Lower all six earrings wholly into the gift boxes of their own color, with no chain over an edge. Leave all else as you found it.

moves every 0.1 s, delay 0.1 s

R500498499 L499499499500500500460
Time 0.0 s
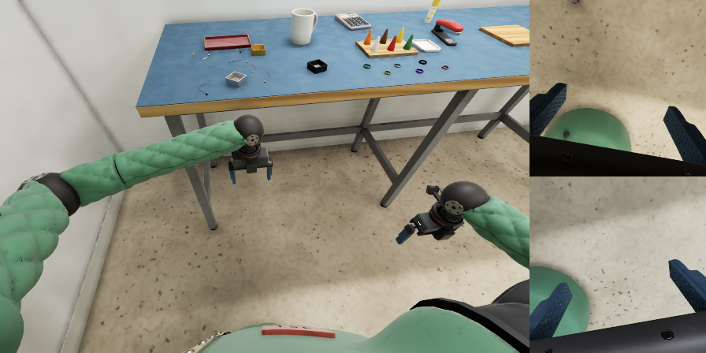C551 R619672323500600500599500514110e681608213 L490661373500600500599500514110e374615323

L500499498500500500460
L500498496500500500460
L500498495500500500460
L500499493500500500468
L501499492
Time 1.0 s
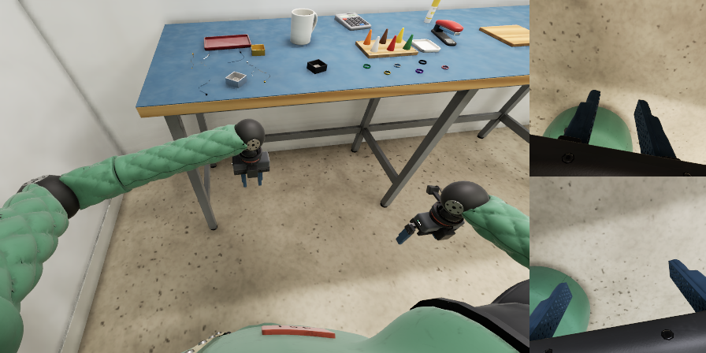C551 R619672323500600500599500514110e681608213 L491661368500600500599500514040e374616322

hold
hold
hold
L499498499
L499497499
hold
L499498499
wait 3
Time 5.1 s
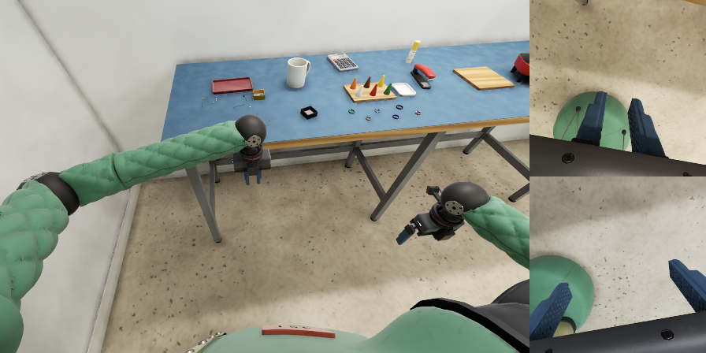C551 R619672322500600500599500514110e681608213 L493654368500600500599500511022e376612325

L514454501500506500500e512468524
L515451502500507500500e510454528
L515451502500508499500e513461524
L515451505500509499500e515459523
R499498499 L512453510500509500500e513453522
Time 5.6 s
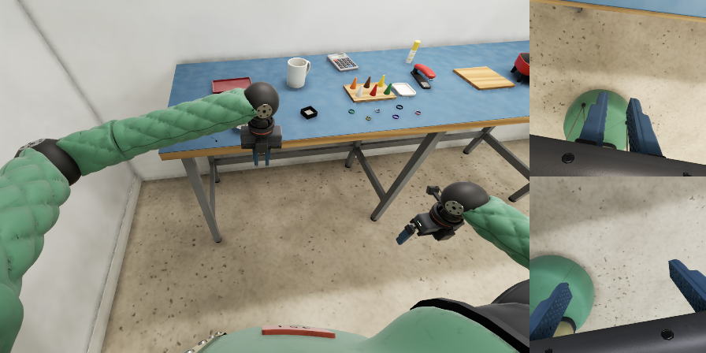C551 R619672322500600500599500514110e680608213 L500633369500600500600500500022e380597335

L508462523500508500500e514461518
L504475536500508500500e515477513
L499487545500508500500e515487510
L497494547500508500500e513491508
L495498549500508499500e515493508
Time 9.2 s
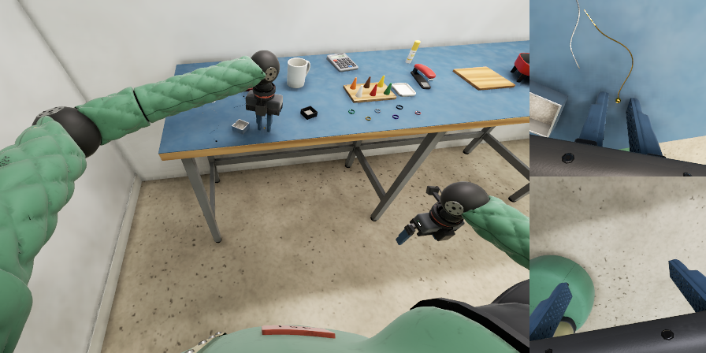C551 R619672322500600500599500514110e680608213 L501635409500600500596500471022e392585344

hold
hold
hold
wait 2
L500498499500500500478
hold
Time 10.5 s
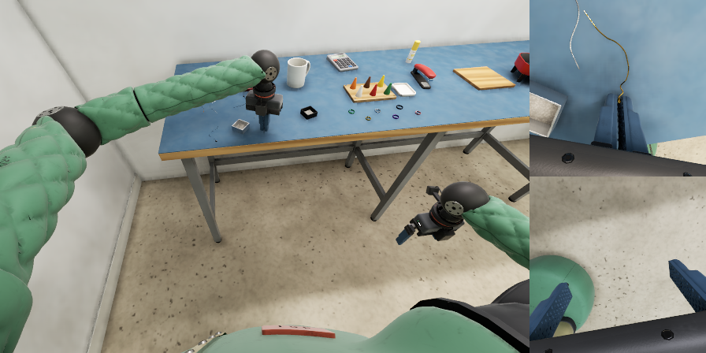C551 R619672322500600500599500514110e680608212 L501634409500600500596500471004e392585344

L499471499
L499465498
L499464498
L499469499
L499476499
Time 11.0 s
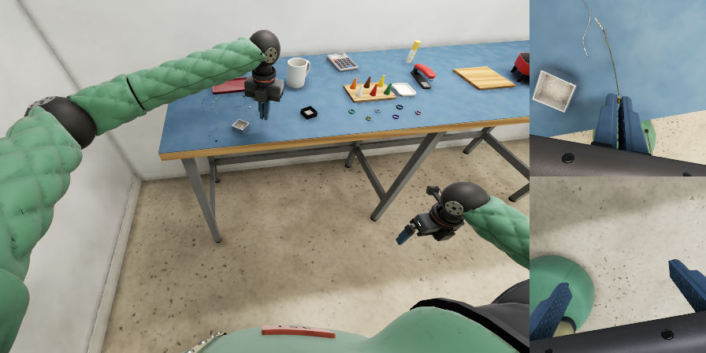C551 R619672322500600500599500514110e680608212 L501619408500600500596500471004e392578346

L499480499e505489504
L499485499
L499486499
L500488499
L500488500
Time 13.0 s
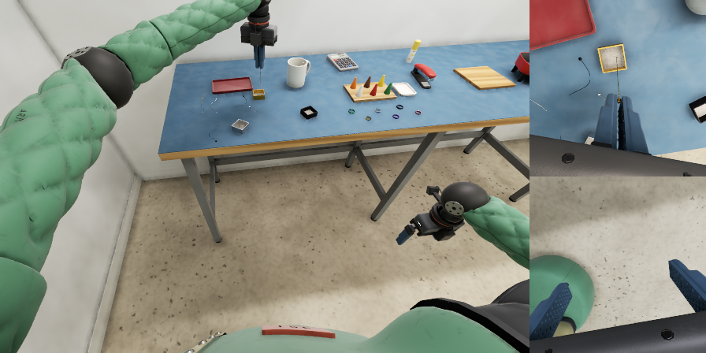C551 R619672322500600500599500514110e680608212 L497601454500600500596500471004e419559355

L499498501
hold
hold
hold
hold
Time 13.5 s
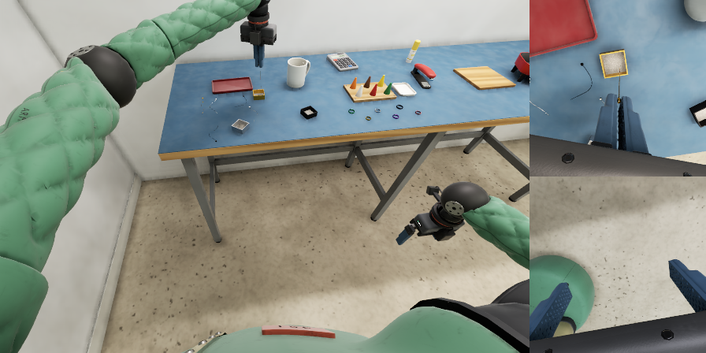C551 R619672322500600500599500514110e680608212 L497601456500600500596500471004e420559355

L499498498
L499498497
hold
hold
hold
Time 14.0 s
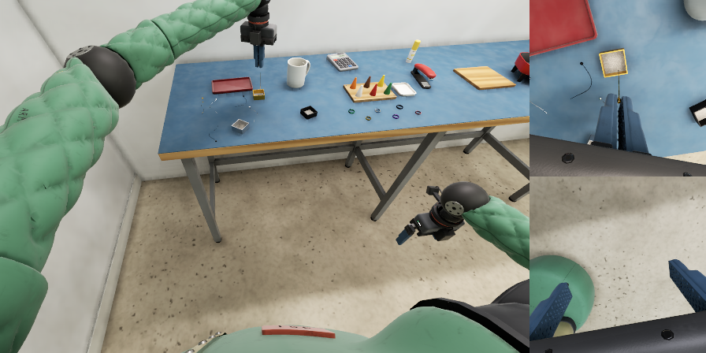C551 R619672322500600500599500514110e680608212 L497601456500600500596500471004e419559355

hold
hold
hold
hold
hold
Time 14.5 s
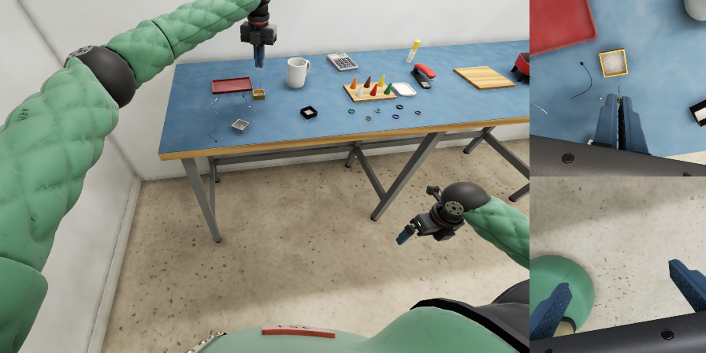C551 R619672322500600500599500514110e680608212 L497601456500600500596500471004e419559355

hold
hold
hold
hold
hold
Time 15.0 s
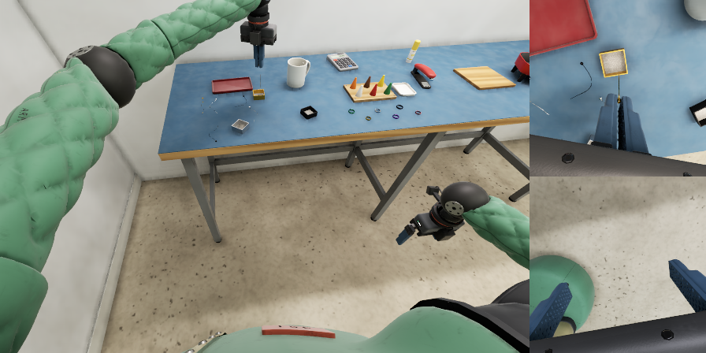C551 R619672322500600500599500514110e680608212 L497601456500600500596500471004e419559355

hold
hold
L499506499
L499514500
L499516500
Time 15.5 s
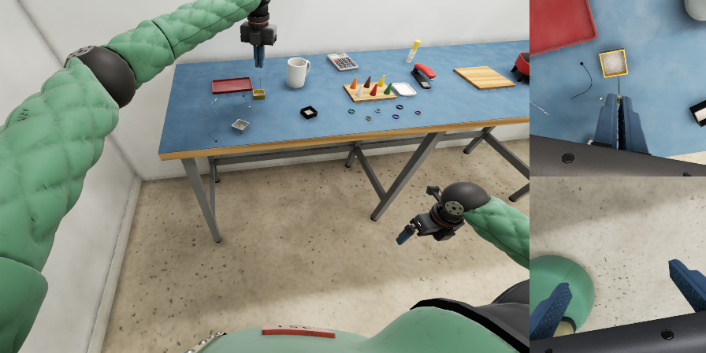C551 R619672322500600500599500514110e680608212 L497602456500600500596500471004e419560355

L498512500
L494508502
L490504505
L488502507
L488503508
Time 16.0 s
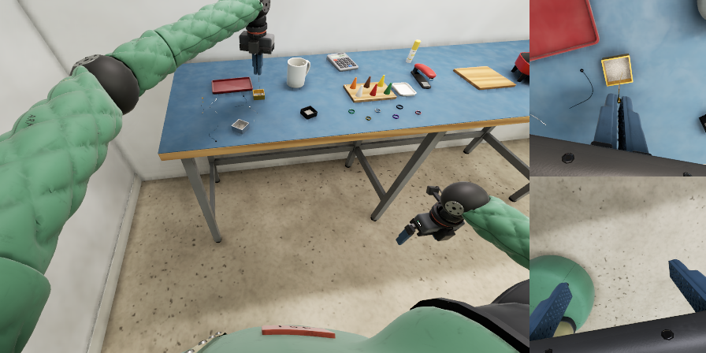C551 R619672322500600500599500514110e680608212 L494609458500600500596500471004e420563355

L490505506
L494506503
L497509500
L499511498
L501514497
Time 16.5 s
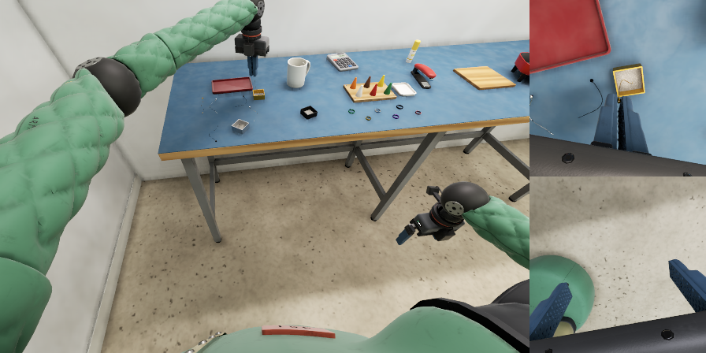C551 R619672322500600500599500514110e680608212 L491614461500600500596500471004e420566354

L503517496
L505519495e513510501
L507519495e514509501
L506517496e515510501
L505516497e516511501
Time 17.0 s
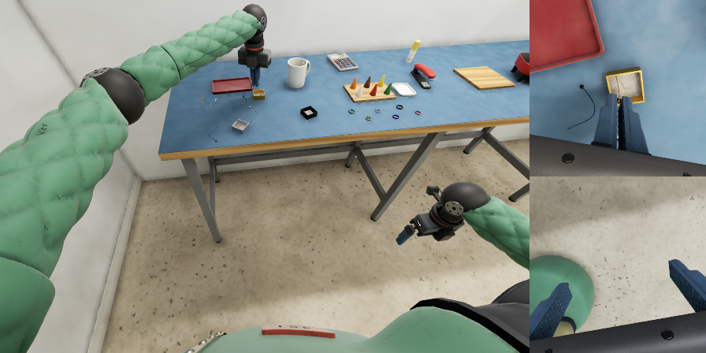C551 R619672322500600500599500514110e680608212 L494624459500600500596500471004e421571354

L503513498e515508501
L501509498e513505501
L499504498
L499500498
hold
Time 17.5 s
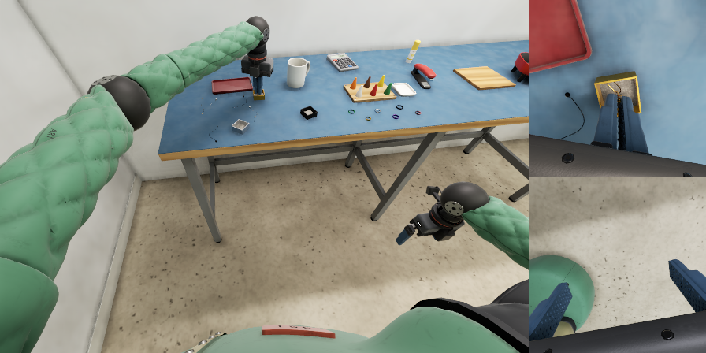C551 R619672322500600500599500514110e680608212 L495630459500600500596500471004e422573354

hold
hold
hold
hold
L499498499500500500510
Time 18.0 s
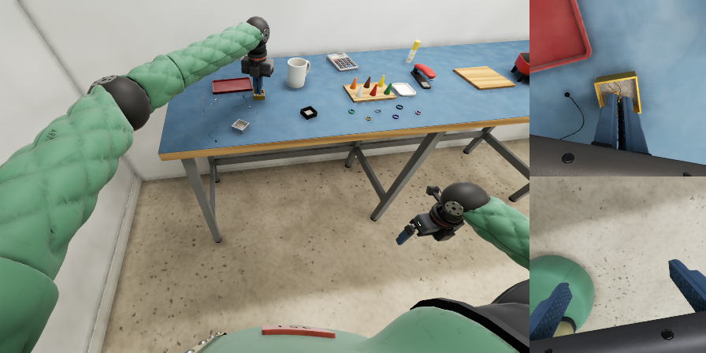C551 R619672322500600500599500514110e680608212 L495630459500600500596500471004e422573354

L499498499500500500508
hold
hold
L499496498
L499491498500501500500
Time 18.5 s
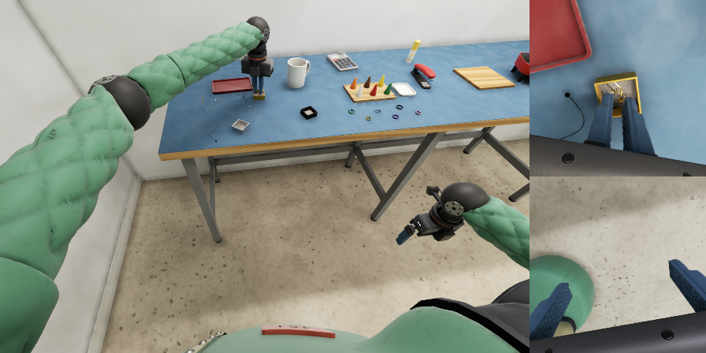C551 R619672322500600500599500514110e680608212 L495630459500600500596500471012e423573354

L493484498500503500510
L485478497500506500500
L472479495500507500500
L462486494500508500500
L453494494500509500500e470498494
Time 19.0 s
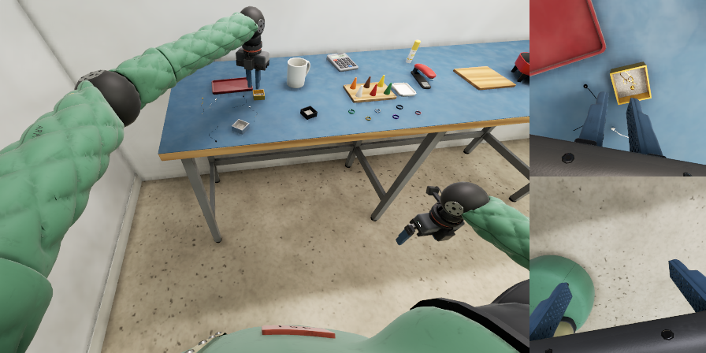C551 R618672322500600500599500514110e680608212 L487621458500600500593500463022e412570352

L451498493500510499500
L453498493500510499500
L452499493500509500500
L457503493500508500500
L462510494499508500500e482505492
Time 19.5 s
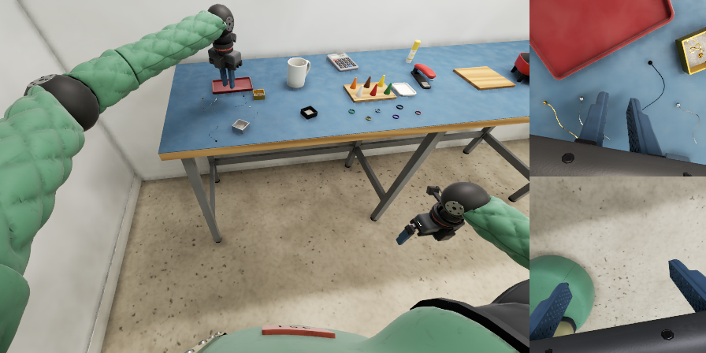C551 R619672322500600500599500514110e681608212 L462621455500600501585500447022e392571347

L474513496499506500500
L487512498500504500500
L495508498
L499502499
L499499499
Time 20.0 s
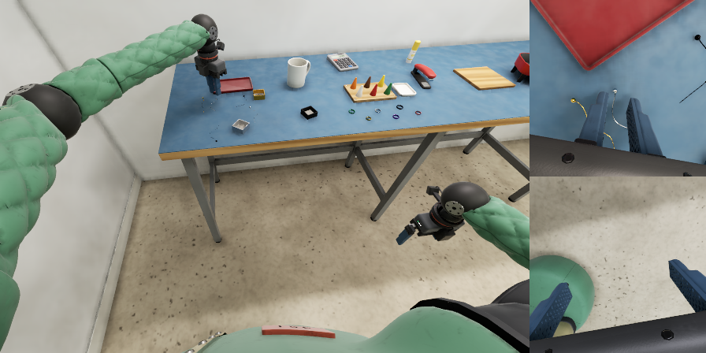C551 R619672322500600500599500514110e681608212 L453627454501600500580499440022e388573344

hold
hold
L500501500
L500505502
L501511503
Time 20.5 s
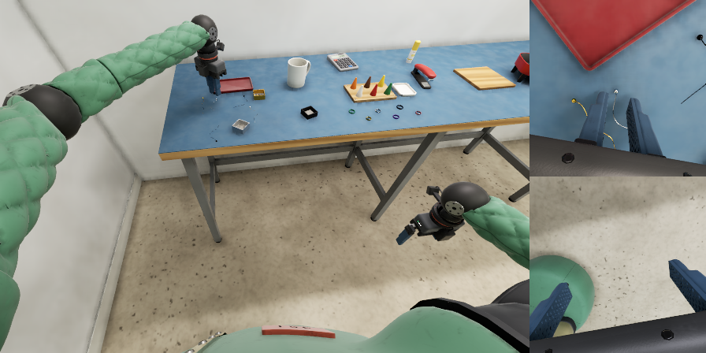C551 R619672322500600500599500514110e681608212 L453627454501600500580500440022e388573345

L501515503
L500514501
L499508499
L499502499
L499499499
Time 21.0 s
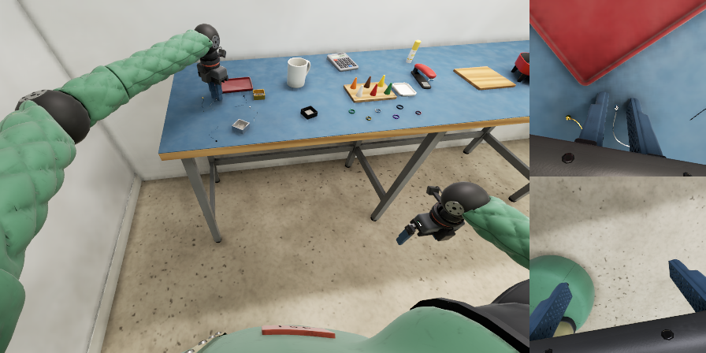C551 R619672322500600500599500514110e680608212 L454634456501600500580499440022e390576345

hold
L499499498500501500478
hold
hold
hold
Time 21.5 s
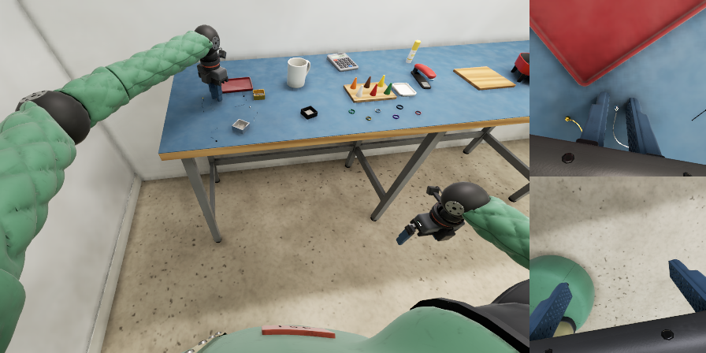C551 R619672322500600500599500514110e680608212 L454635456501600500580500440005e390576345

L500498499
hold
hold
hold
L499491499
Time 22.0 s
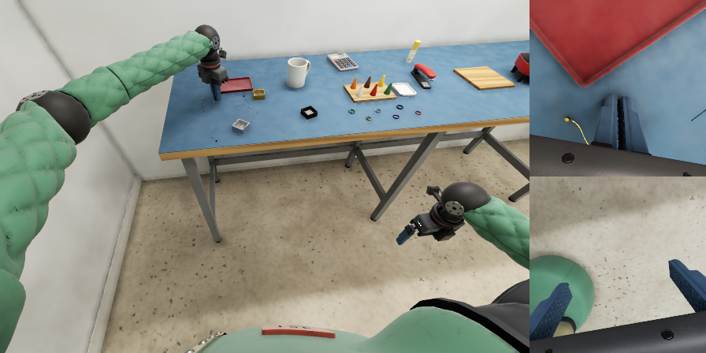C551 R619672322500600500599500514110e681608212 L454634456501600500580500440004e391576345

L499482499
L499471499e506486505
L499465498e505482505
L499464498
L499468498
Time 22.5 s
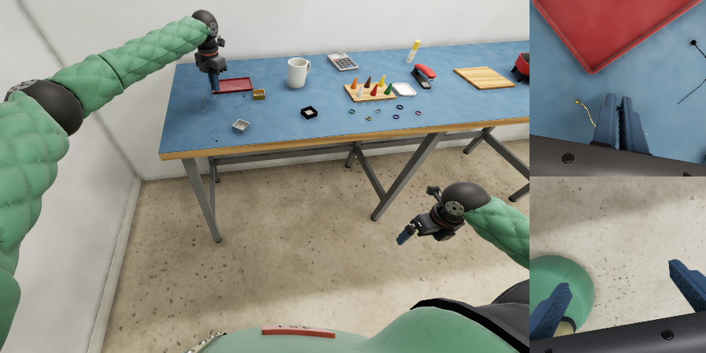C551 R619672322500600500599500514110e681608212 L454622456501600500580500440006e389571345

L499476499
L499480499
L500485499
L499486498
L499487498
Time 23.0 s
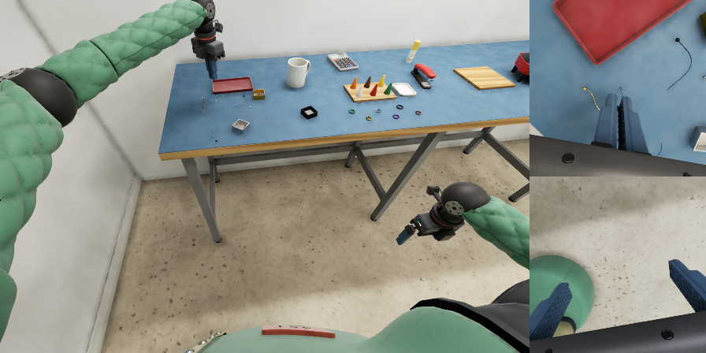C551 R619672322500600500599500514110e681608212 L454611456501600500580499440004e389565346

L499488498
L502485496
L505482491
L509482484e500492501
L514484476
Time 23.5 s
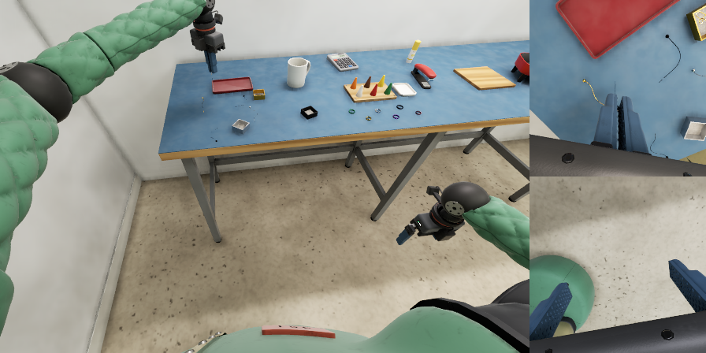C551 R619672322500600500599500514110e681608212 L455604453501600500580500440004e388563346

L520489468
L524495461
L527499456
L529500454e495507497
L529499455
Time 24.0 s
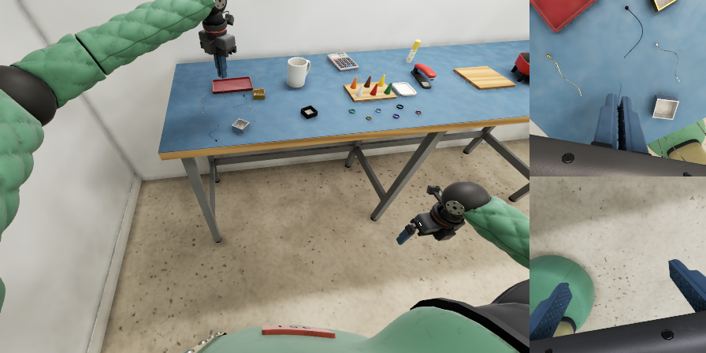C551 R619672322500600500599500514110e681608212 L467601435500600501580500440004e382563343

L528499458
L522499465
L517499472
L512499480
L507499487
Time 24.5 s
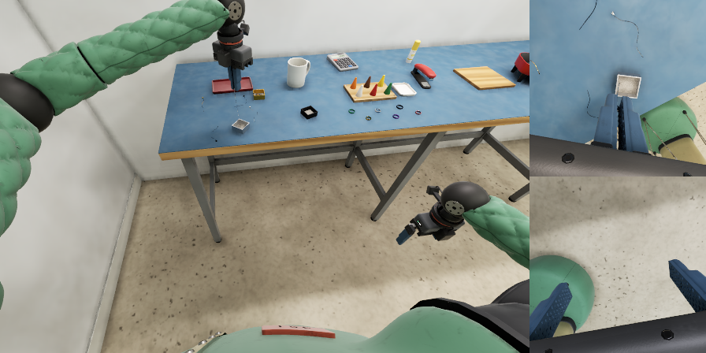C551 R619672322500600500599500514110e681608212 L479601417500600500580500440004e379566342

hold
L500499497
hold
hold
hold
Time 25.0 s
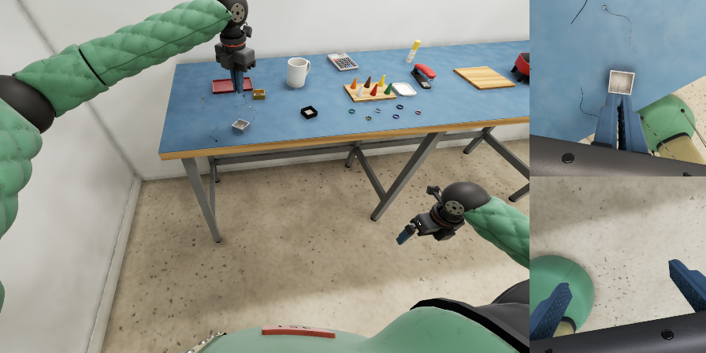C551 R619672322500600500599500514110e681608212 L481601415501600500580499440004e379566342

hold
hold
hold
hold
hold
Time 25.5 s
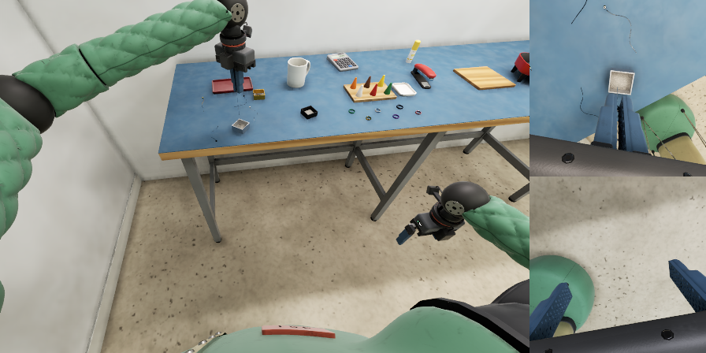C551 R619672322500600500599500514110e681608212 L481601415501600500580499440004e379566342

hold
hold
hold
hold
hold
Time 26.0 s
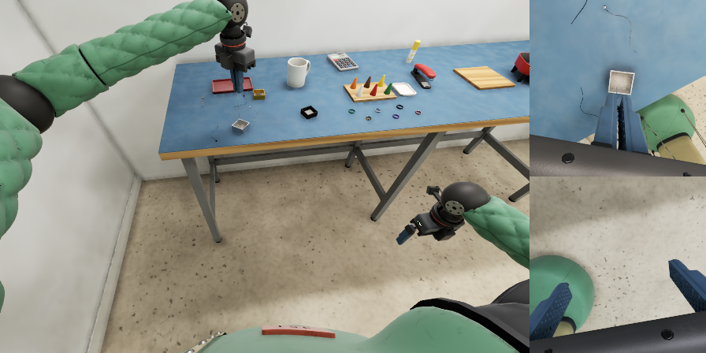C551 R619672322500600500599500514110e681608212 L481601415501600500580499440004e379566342

hold
hold
L500506499
L501513498
L501515498
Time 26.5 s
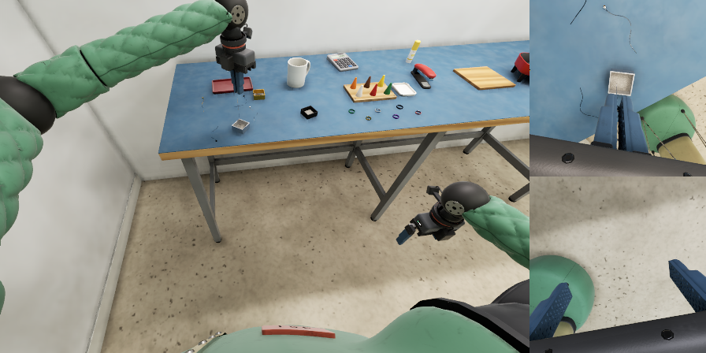C551 R619672322500600500599500514110e681608212 L481604415501600500580499440004e379568342

L500512498
L501509493e502505500
L502505487e501503500
L503502484e499502499
L502503484e501505500
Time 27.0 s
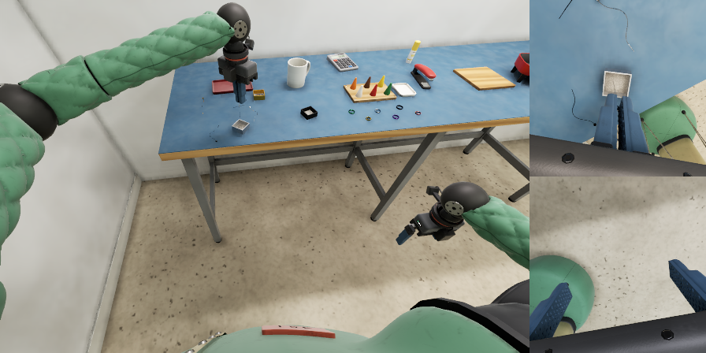C551 R619672322500600500599500514110e681608212 L483609410501600500580500440004e378571340

L502504488
L501507492
L500509496
L499512499
L499515501
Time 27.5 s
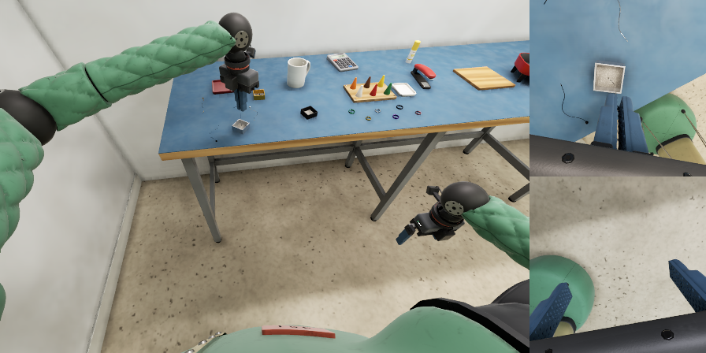C551 R619672322500600500599500514110e681608212 L483613407501600500580500440004e377573340

L499517503
L497519505
L496519506
L496518504
L497517503
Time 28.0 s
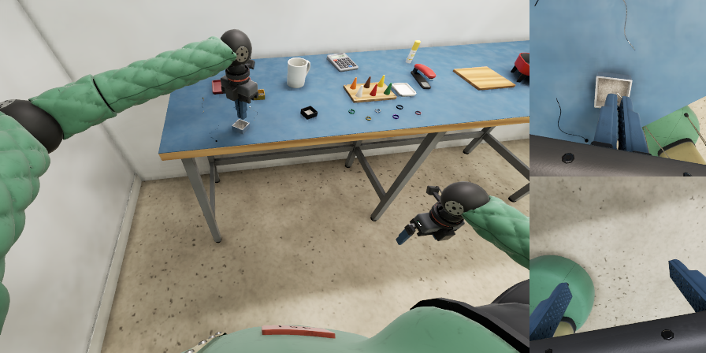C551 R619672322500600500599500514110e681608212 L482624410501600500580499440004e377578339

L497513502
L498509501
L499504499
hold
L499498499
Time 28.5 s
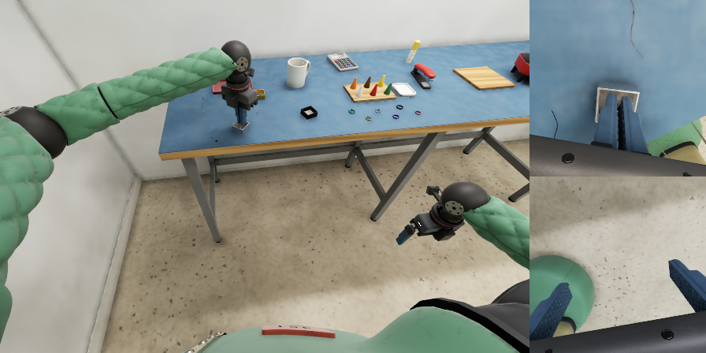C551 R619672322500600500599500514110e681608212 L482629411501600500580500440004e378581338

hold
hold
hold
hold
hold
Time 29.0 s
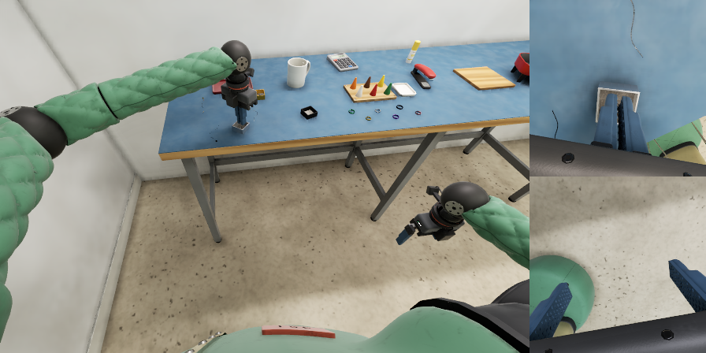C551 R619672322500600500599500514110e681608212 L481629411501600500580499440004e378581338

L499499499500500500510
L499499499500500500508e504497503
Le504497503
hold
L500498498
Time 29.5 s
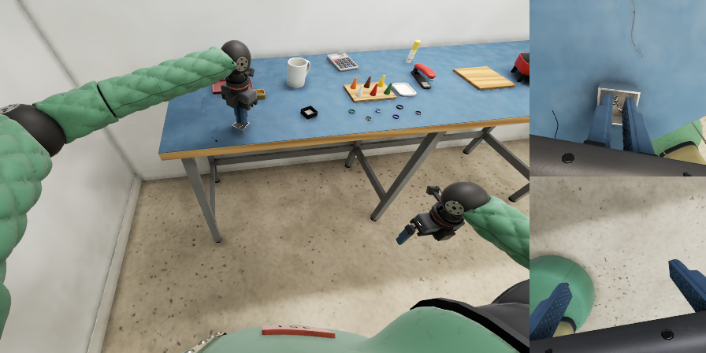C551 R619672322500600500599500514110e681608212 L481629411500600500580499440012e378580338

L499493499501498500500
L498488500501496500510
L492482507500494500500
L485478514500492500500
L476481524500489500500
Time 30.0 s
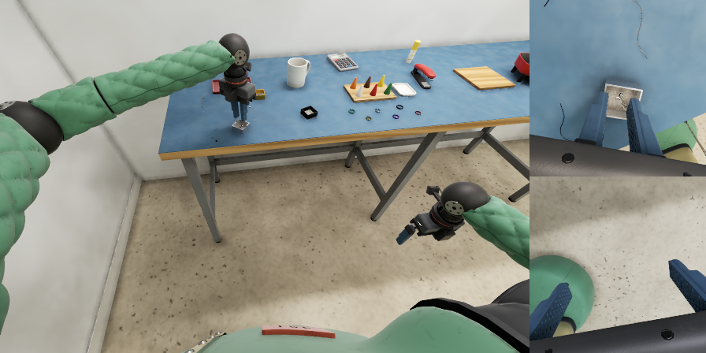C551 R619672322500600500599500514110e681608212 L479624413500600500584500445022e377578339

L470490531500487500500
L466496536500485500500
L465498537500484500500e506496504
L466498536500483500500e508496505
L466498536501482500500e509495506
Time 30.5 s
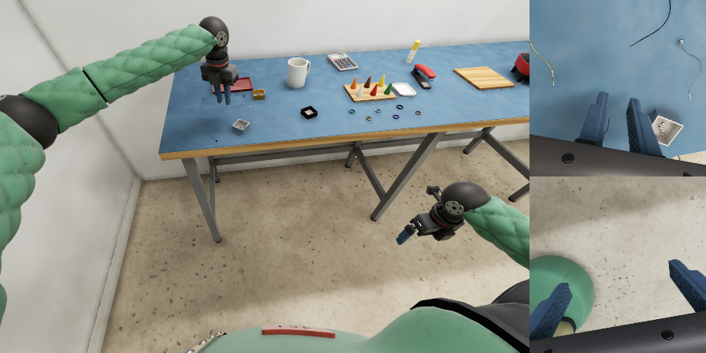C551 R619672322500600500599500514110e681608212 L464621431500600499595499469022e377575339

L467499535501483500500
L465498536501483500500
L466499535501484500500
L466501535500485500500
L471506530500488500500
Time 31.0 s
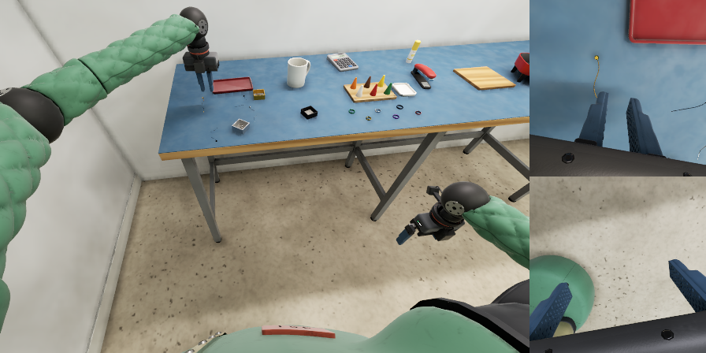C551 R619672322500600500599500514110e681608212 L444621453501600499600499502022e382572342

L476510524501490501500
L485512514501493501500e516500507
L494511506501496500500
L498506500501498500500
hold
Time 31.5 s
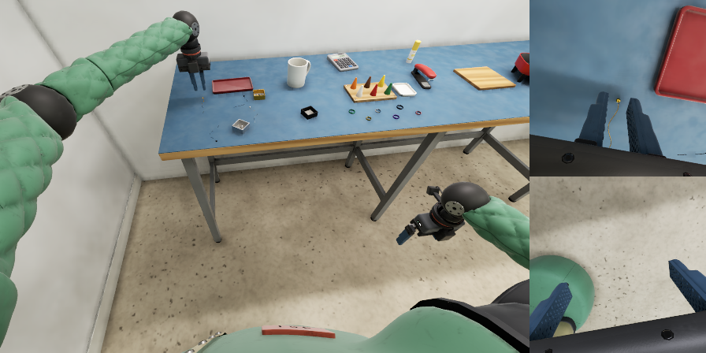C551 R619672322500600500599500514110e681608212 L437627460501600500599499514022e386572344

hold
hold
L501501498
L502505496
L502511495
L501515495
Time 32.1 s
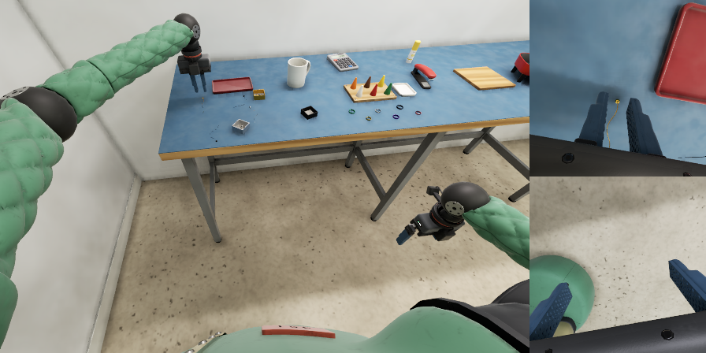C551 R619672322500600500599500514110e681608212 L438628459500600500599500514022e386574343

L501514496
L501508498
L500503498
hold
hold
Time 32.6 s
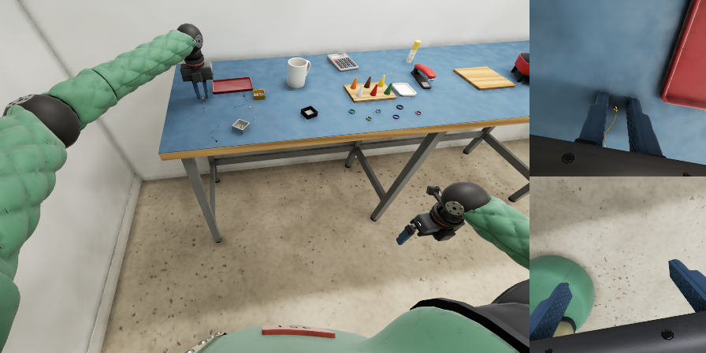C551 R619672322500600500599500514110e681608212 L439634458500600500599500514022e386577343

L500498499500500500478
hold
L500499499
hold
hold
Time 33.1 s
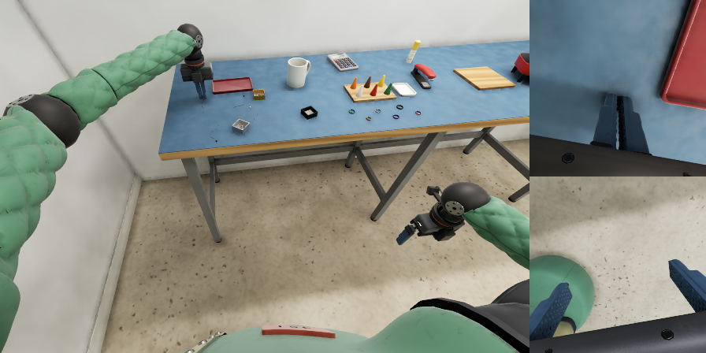C551 R619672322500600500599500514110e681608212 L439634458500600500599500514004e386577343

hold
L499491498
L499482498
L499470499
L499464499
L499463499e506481506
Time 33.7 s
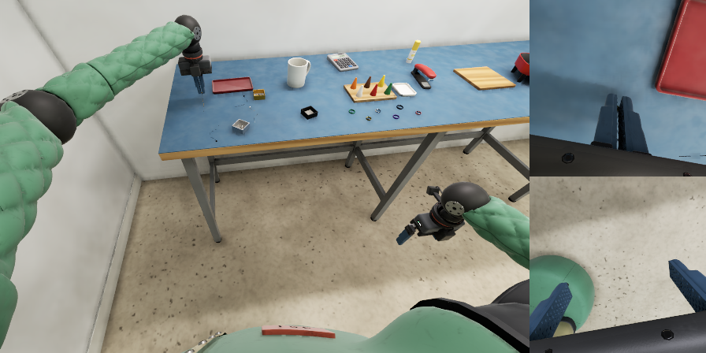C551 R619672322500600500599500514110e681608212 L439624458500600500599500514004e385573343

L499470498
L499475499
L500481499
L500485499
L499486499
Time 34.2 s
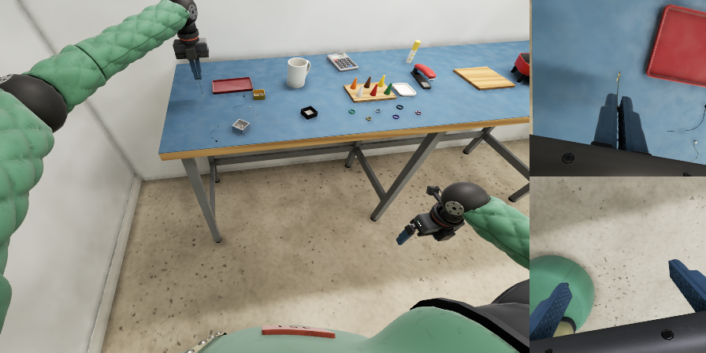C551 R619672322500600500599500514110e681608212 L439612458500600500599500514004e384567344

L499488498
L500487498
L503485498
L507483499
L515483500
